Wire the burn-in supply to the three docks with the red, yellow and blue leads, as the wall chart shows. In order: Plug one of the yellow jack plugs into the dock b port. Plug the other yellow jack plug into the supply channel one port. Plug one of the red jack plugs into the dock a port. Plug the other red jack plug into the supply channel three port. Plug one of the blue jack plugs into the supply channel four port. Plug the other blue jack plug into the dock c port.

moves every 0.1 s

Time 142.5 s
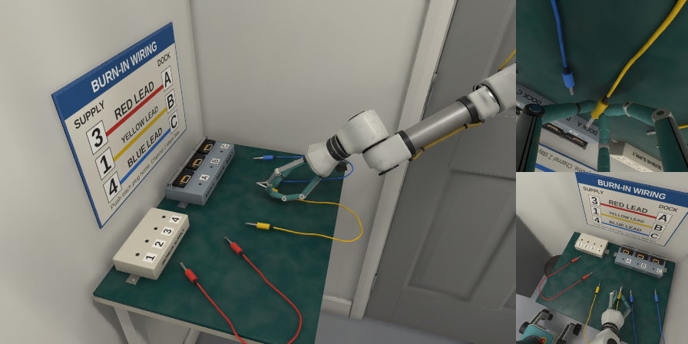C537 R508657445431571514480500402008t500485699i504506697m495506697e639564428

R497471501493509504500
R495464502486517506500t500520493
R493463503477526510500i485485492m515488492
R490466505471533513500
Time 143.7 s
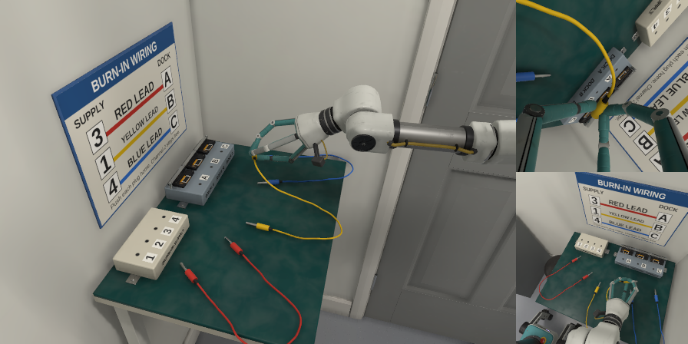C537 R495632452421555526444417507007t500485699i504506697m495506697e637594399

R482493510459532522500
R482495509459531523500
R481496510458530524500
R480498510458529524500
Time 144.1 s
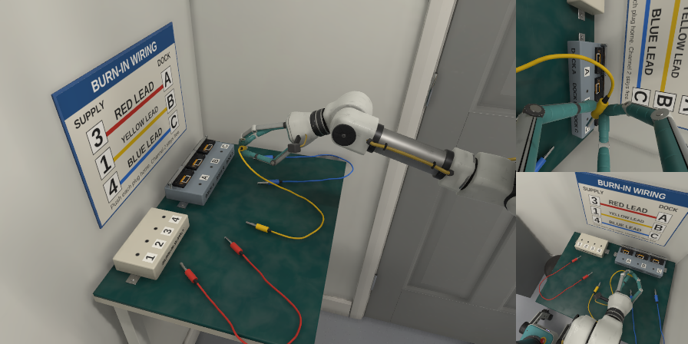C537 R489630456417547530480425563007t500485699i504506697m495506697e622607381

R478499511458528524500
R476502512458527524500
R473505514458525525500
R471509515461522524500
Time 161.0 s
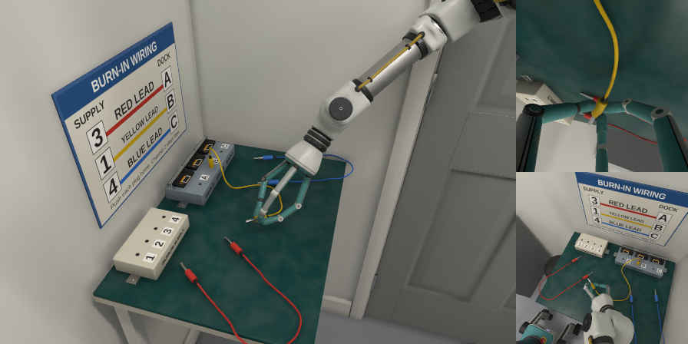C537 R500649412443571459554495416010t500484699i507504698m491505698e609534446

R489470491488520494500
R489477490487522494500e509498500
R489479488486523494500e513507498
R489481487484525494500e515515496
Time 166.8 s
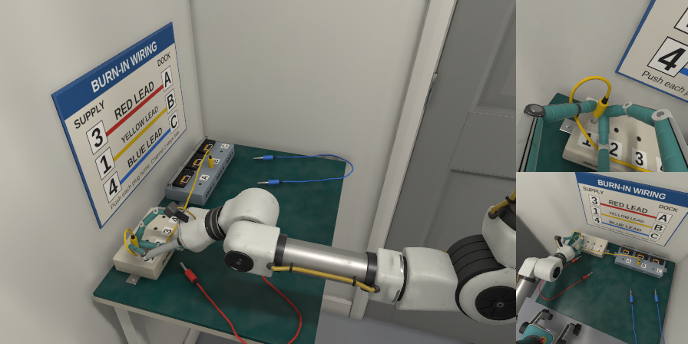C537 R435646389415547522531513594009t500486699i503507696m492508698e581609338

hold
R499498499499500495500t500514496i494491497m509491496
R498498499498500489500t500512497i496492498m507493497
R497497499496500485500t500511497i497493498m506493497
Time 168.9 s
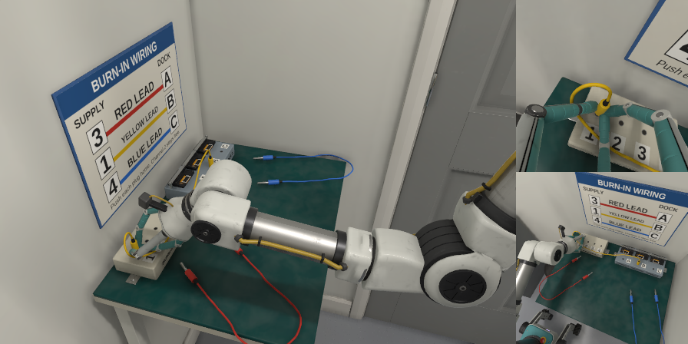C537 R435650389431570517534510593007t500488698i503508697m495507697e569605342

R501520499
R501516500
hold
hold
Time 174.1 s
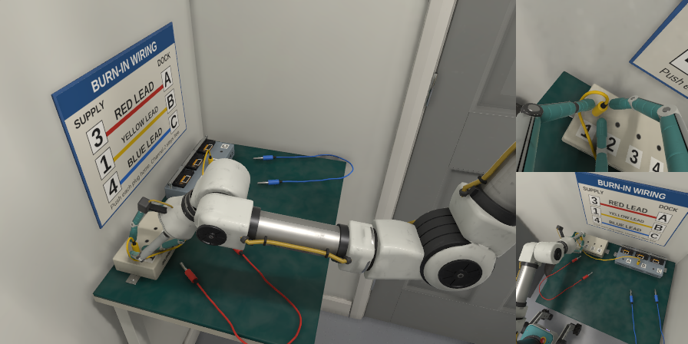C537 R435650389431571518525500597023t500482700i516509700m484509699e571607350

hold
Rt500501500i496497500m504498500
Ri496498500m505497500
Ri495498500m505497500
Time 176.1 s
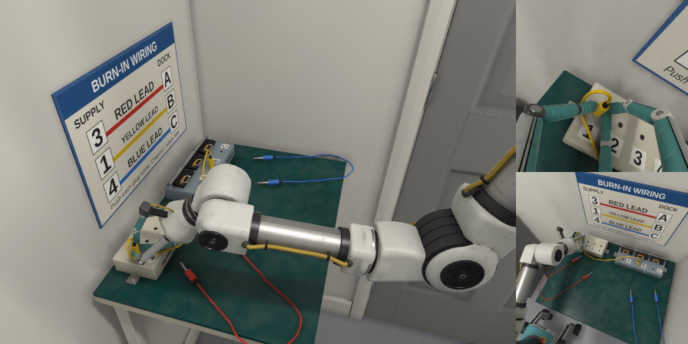C537 R435651389430570518525500597007t500487698i507506699m499507697e571607350

R502509500500500498500
hold
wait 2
R501504499t500526490i469480483m525480485
R501499499t500515496i484488492m511488494
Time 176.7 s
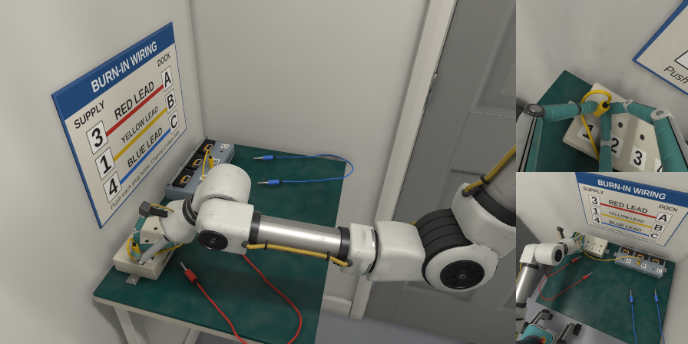C537 R435651389431570518525500597007t500487698i507507699m499507697e571607350

R501498499t500501500i502498499m493498501
R501497499t500497501i507501500m488501502
R503495498t500495501i510502501m485502502
R506491497m487501502
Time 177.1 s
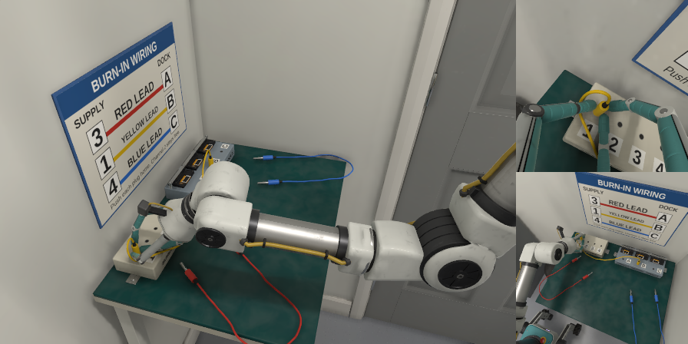C537 R435651389432571517525500597017t500484699i513508699m490508698e571607349

R513486495t500495501i505503501m486503502
R519481494t500497500i502502500m489503501
R524471493t500497500i502502500e518506496
R528463492m502501500e519506496
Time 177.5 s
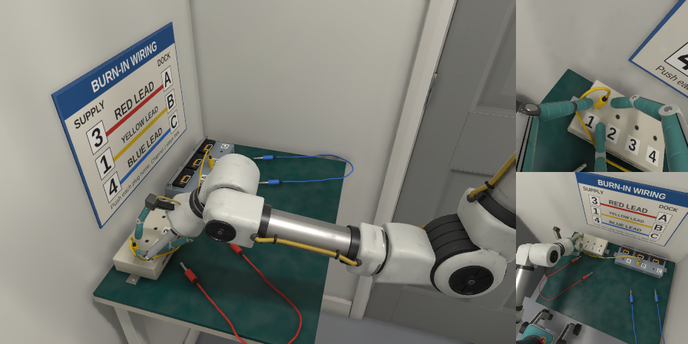C537 R440645387432571518525500597033t500479700i518510700m476511700e576608348

R528457492m505500500e516505496
R525456492e510503495
R518462493e504501497
R513472495
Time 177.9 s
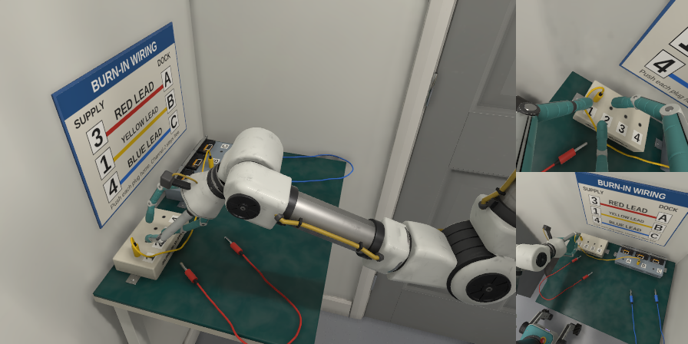C537 R449631385431571518525500597031t500478700i519511700m481511700e580609346

R507484497
hold
R501497499
R500498499
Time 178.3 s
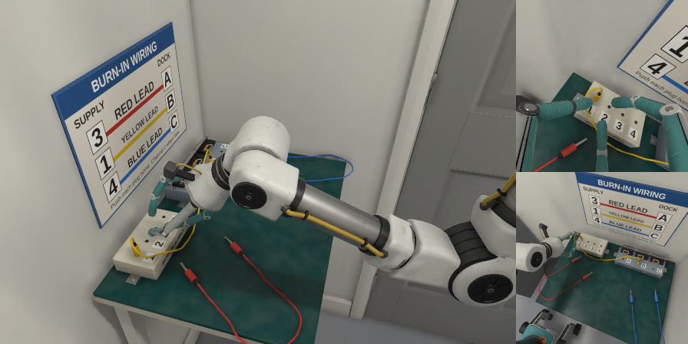C537 R451627385432571518525500597031t500478700i519511700m481511700e580609345

hold
hold
hold
R507498501502499499500
R513498504504496497500
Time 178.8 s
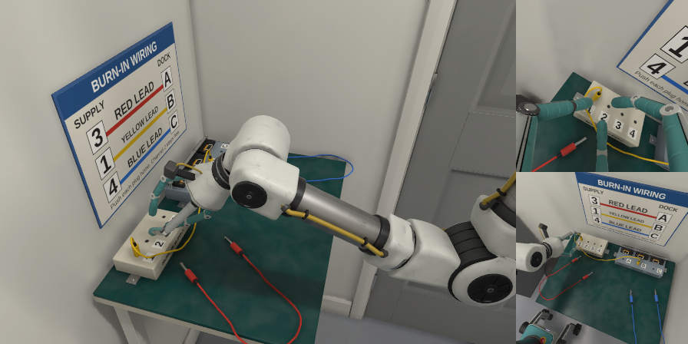C537 R452627385432571518524499597031t500478700i519511700m481511700e580609346

R522499508510488492500
R526499511516478487500
R528500512522467481500
R527500512526460477500e503493572
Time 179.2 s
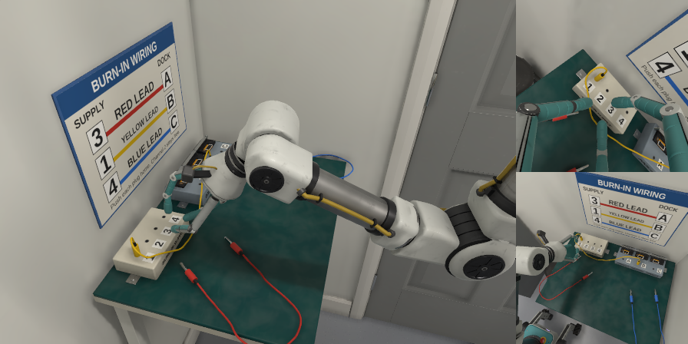C537 R461628389440578515495477597031t500478700i519511700m481511700e584610357

R525501511527454475500
R524503511526451474500
R522504510523448474500
R520505509520447475500
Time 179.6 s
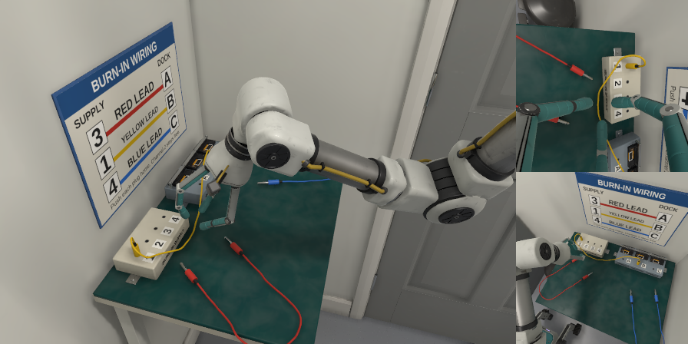C537 R469630392457590511436461566031t500478700i519511700m481511700e583605382

R519506509517445476500
R519508509514444477500
R519510509511443477500
R518513508508443478500
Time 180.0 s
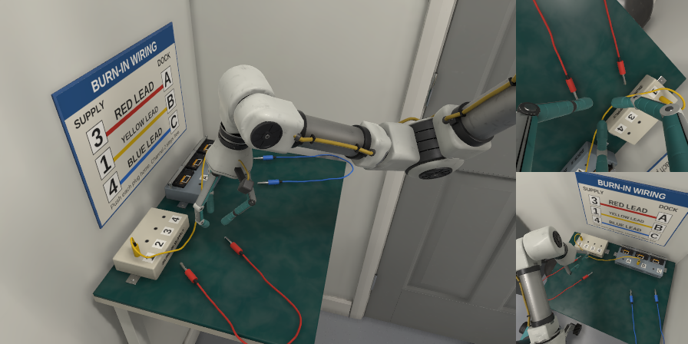C537 R477634396478597506403478504031t500478700i519511700m481511700e579595401

R517518508505443480500
R517524508502445482500
R515530507500455485500
R512533505499468490500
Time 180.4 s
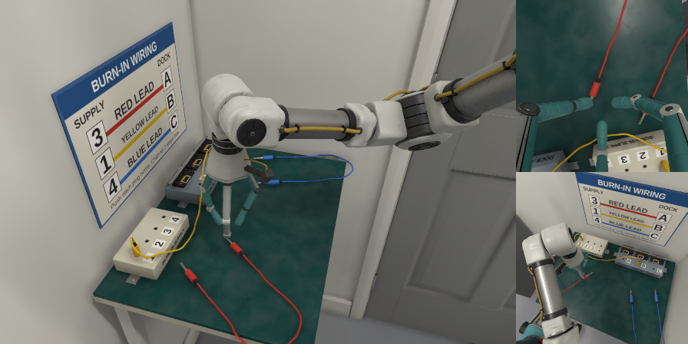C537 R484643398497600501416498446031t500478700i519511700m481511700e576586411

R507530502499482494500
R504523500
R502513499
hold
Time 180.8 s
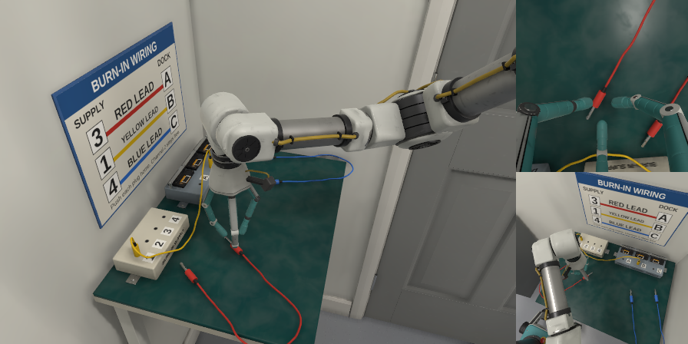C537 R485651399500600500422501438031t500478700i519511700m481511700e575586411

hold
hold
hold
R500505499500499501500
R499513500
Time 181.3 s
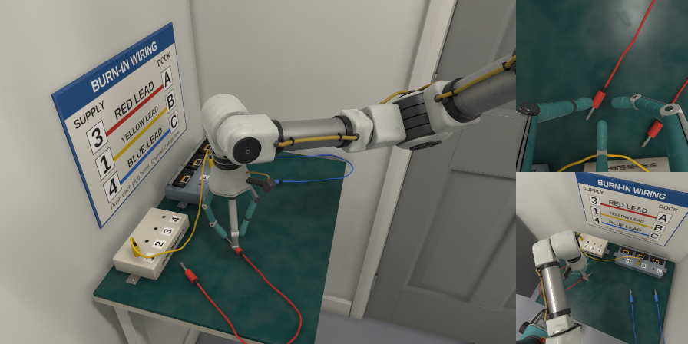C537 R485652399500600500422500437031t500478700i519511700m481511700e576586411

R500522500499498500500
R499525500
R500522500
R500515499t500503500i497498500m503498500
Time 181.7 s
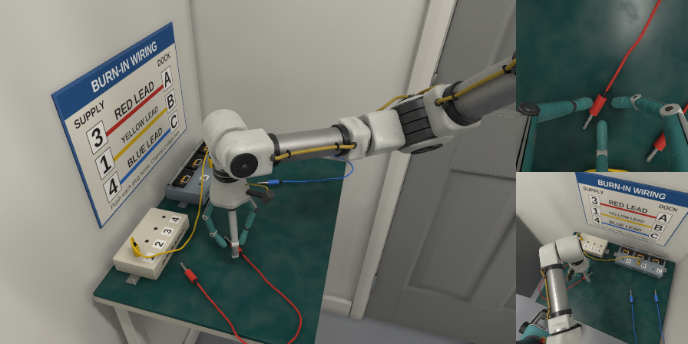C537 R485661399500600499423500436031t500478700i519511700m481511700e576587410

R500508499t500505500i495497500m505497500
R499503497t500505500i495497500m505497500
Rt500505500i495497500m505497500
Rt500505500i495497500m505497500
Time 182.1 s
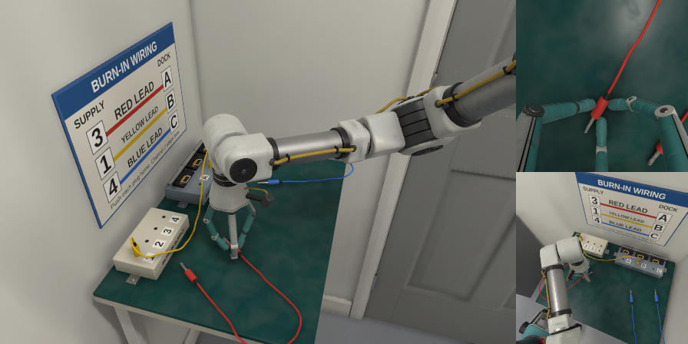C537 R484662399500600499423499436020t500483700i513508700m485508700e576588409

Rt500501500i495497500m501500500
Rt500504498i496497498m506498498
Rt500506497i496496497m507497497
Rt500507498i496497498m507495498
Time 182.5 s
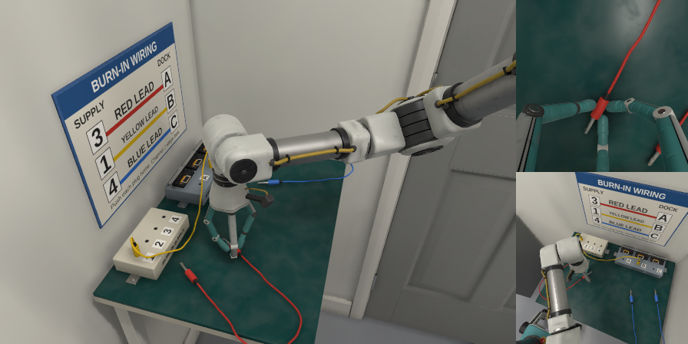C537 R484662399500600499423500436014t500484699i510507699m490508699e576588409

Ri498496499m502495499
Rm500495500
hold
hold
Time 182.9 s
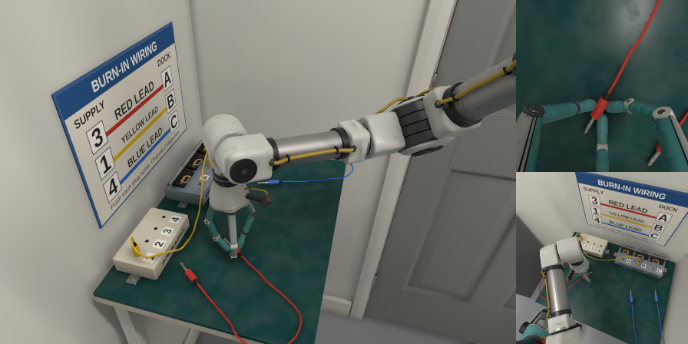C537 R484662399500600499423500436013t500484700i509507699m490506699e576588409

hold
Ri500495499m500497499
R501499499502500502500t500511496i495492497m504494497
R502499497509500507500t500514496i492489496m508491496
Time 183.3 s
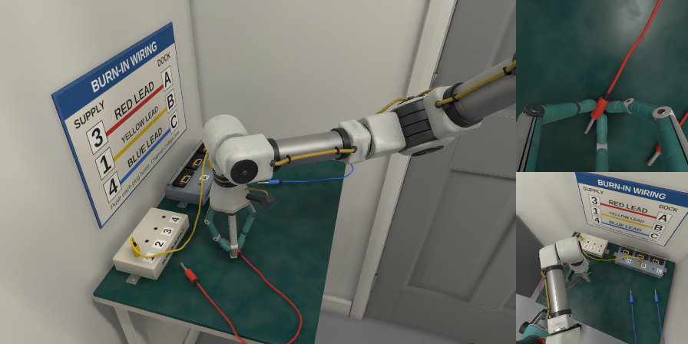C537 R484662399499600501423500436012t500485699i509506698m491505698e576588409

R504499495517500514500t500514495
R506500493523500519500t500513496m505491497
R507501492525500521500
R506502492525500521500
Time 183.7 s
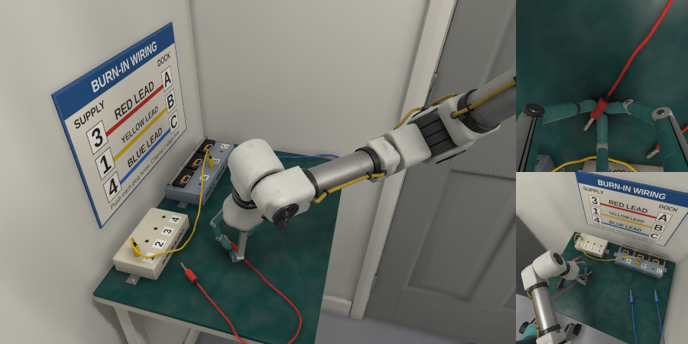C537 R485662399479594526423500436010t500485699i507506698m492505698e585592408

R505503493525500521500i496489497m504491497
R505503493526500522500
R505503493525500521500i499489498m504490497
R504499494518499515500
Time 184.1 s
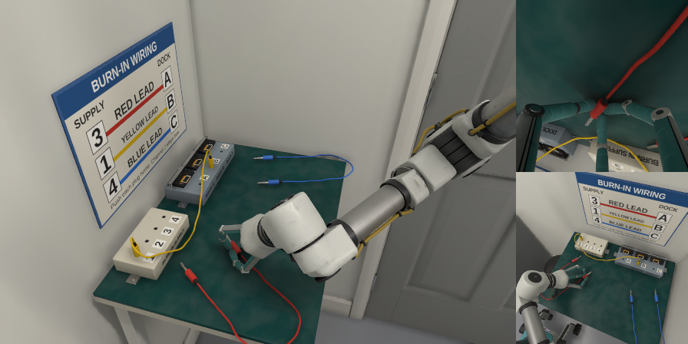C537 R485662399458575551423500436009t500484700i505505697m492505698e594597404

R502494496i501490499m502490498
R500488498
R500484499
R501486499
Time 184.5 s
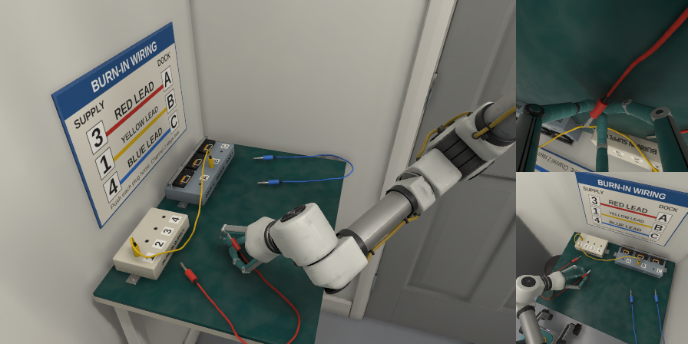C537 R485658398455571554423500436010t500484700i506505698m492505698e596597403

hold
hold
hold
hold
R500492500t500524491i493486495m509486495
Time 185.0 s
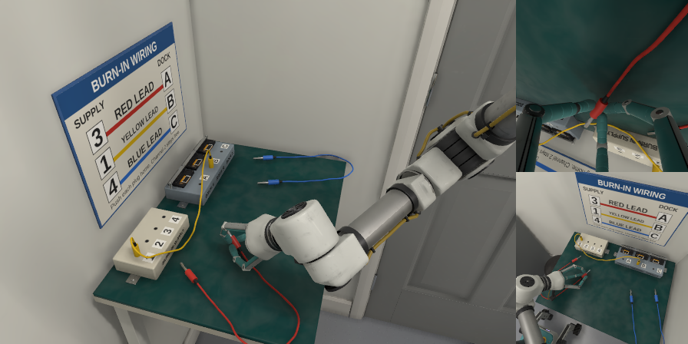C537 R485657398455571554423500436009t500484700i506505698m492505698e596597403

R500483500500501502500t500526490i490483493m511484493
R499470504497505507500t500523491m511483493
R499462507493510513500m510483493
R498459513487517521500i492483494
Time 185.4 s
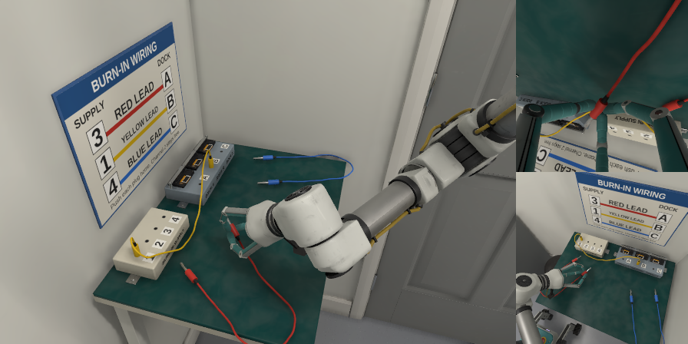C537 R484647400452569554419489442008t500484699i505504698m493504698e597597405

R498462517482522527500e522500503
R497468521478526532500i493483494m508483494e527501500
R496473523476526534500
R496478523474526535500
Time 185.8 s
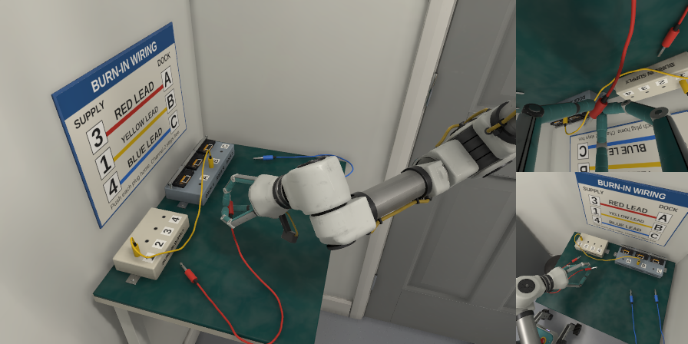C537 R482636408443564551419447475008t500483699i505504698m493504698e605597404

R495482523473526536500
R495486524471525536500t500524491i494483495
R495489524470524535500
R495491525469523535500e525512473
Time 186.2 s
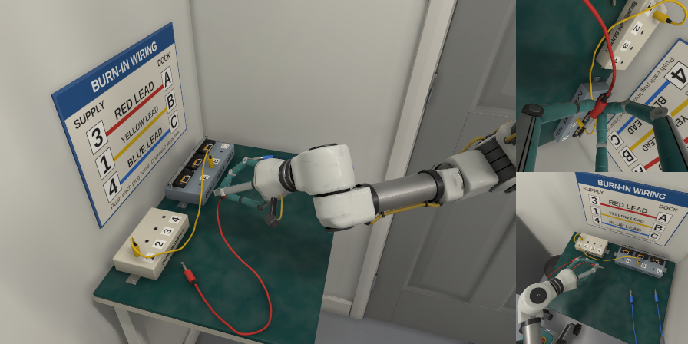C537 R479631416433556548447418521008t500483699i506504698m493504698e615601397

R494492525468522535500
R494494525466521534500
R494496526465519533500
R493498526464518533500
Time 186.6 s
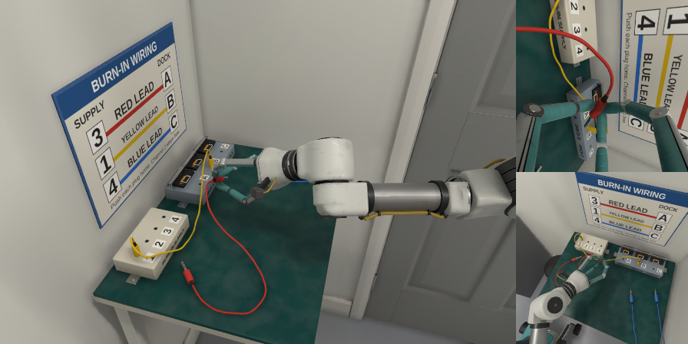C537 R476629425424547545490423563008t500483699i506504698m493504698e620606385

R492499528463517532500e497513461
R491501529463516532500e490511467
R489503531463514531500e485508475
R487507534463512529500e479506485
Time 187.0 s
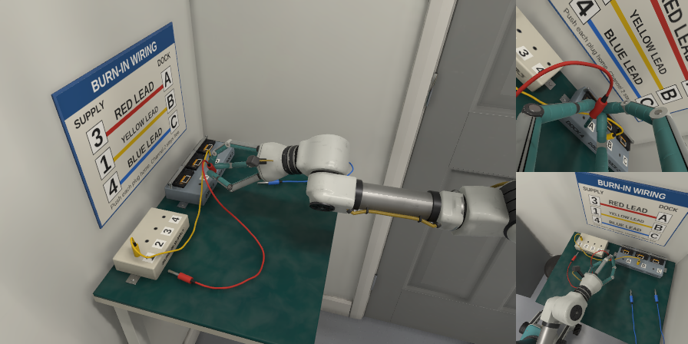C537 R472629435416536541527462589008t500483699i506504698m493504698e618610373

R483510537465510526500e474503496
R480515536473508519500e471500507
R479518533483505512500t500525490m507484494e471498514
R482517523491502506500
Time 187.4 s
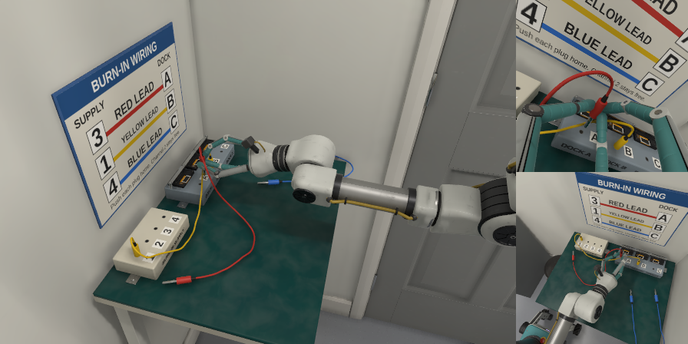C537 R464635447412529538539497592008t500483699i506504698m493504698e608610374

R487513514
R493508505
hold
hold
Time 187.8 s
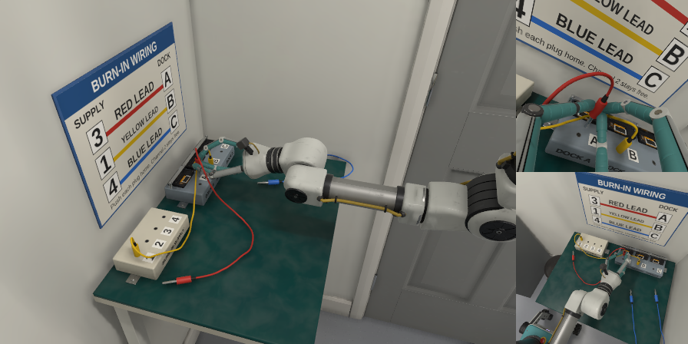C537 R462638450412529537539500592008t500483699i506504698m493504698e604610376

Rt500522492i482489490m519489491
hold
R501498499
hold
hold
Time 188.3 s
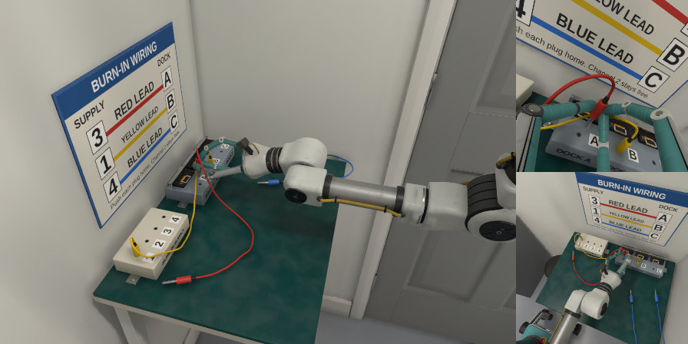C537 R462638450412529537539500592007t500485699i504505697m495505697e604610376

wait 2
R501501499
R501503499
R500507498
R499509498500500499500
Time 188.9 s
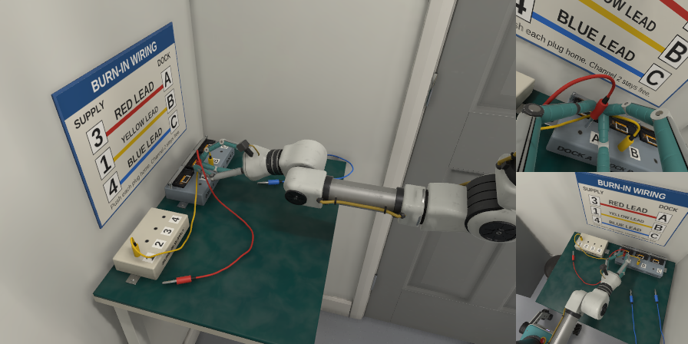C537 R462640450412529537539500592007t500485699i504505697m495505697e603610376

R499509498
R500508498
R501507498
R501505499
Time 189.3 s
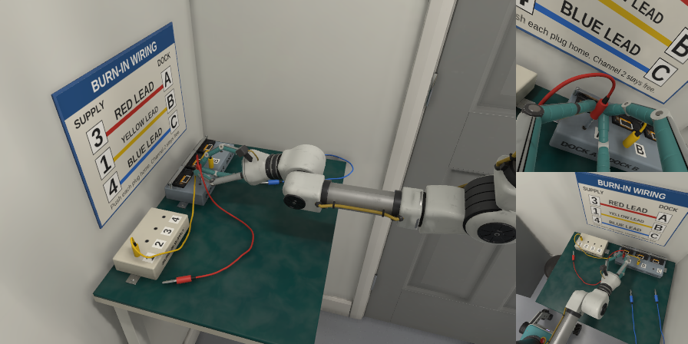C537 R462643449412530537539499592007t500485699i504505697m495505697e602610375

R500505499
R500505499
R500505498
R501504499
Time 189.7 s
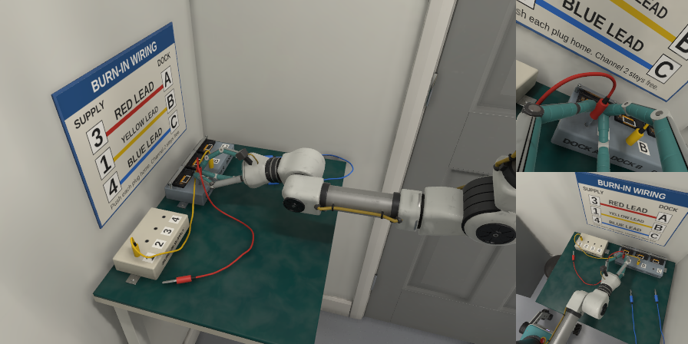C537 R461645449412530537539499592007t500485699i504506697m495505697e602610374

R501502499
hold
hold
hold
R499497499497500492500t500519494i486488493m515489493
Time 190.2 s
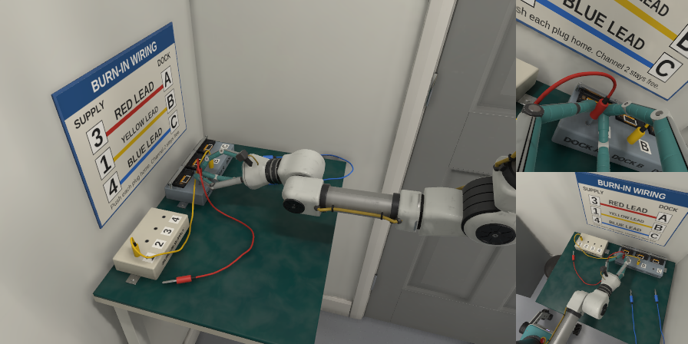C537 R461646449412530537539500592007t500485699i504506697m495505697e601610374

R498496500493500484500t500517495i489490494m512491494
R498495501491500477500t500515496i491491496m509492496
R498495500490500475500t500514496i492492496m508493496
R499496500489500475500t500513497i493493497m507493497
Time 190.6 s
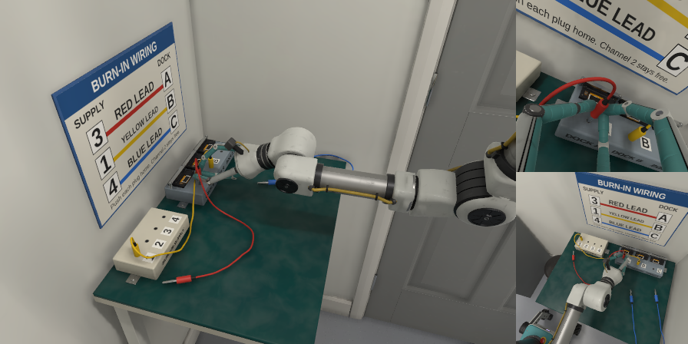C537 R461646450421551534539499592008t500484699i504506697m495506697e600607385

R498497500489500476500t500512497i494493497m506494497e476480541
R499498500492500483500i495493497
R501499499496500490500
Rm505494498
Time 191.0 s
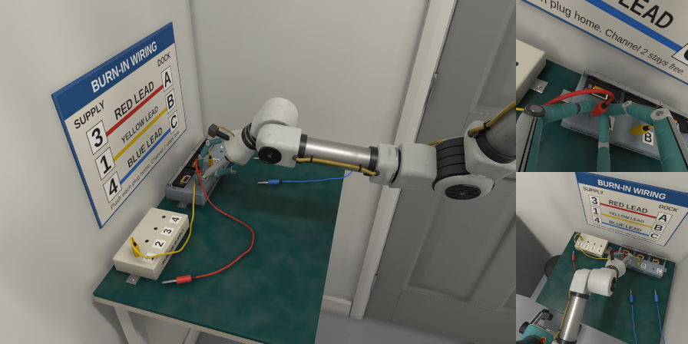C537 R461647450434570528539500592008t500485700i505506698m495506697e593602395

Rt500511497i495494498
hold
hold
R501503499t500518494i486489493m513489493
R501507499t500528489i474482486m525482486
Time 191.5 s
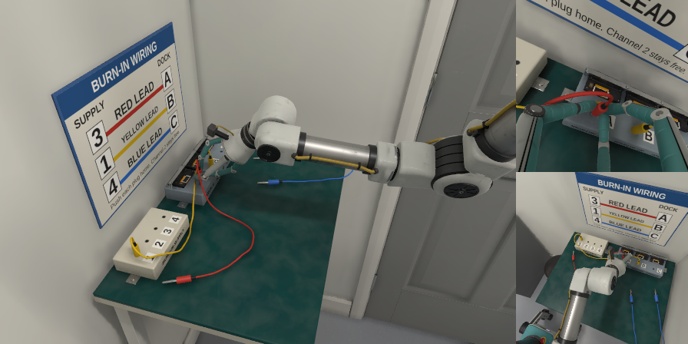C537 R461647449435571528539500592007t500485700i505506698m495506698e593602395

R501512499t500532486i470479482m530480482
R501517499
R501518500
R502519499i470479482
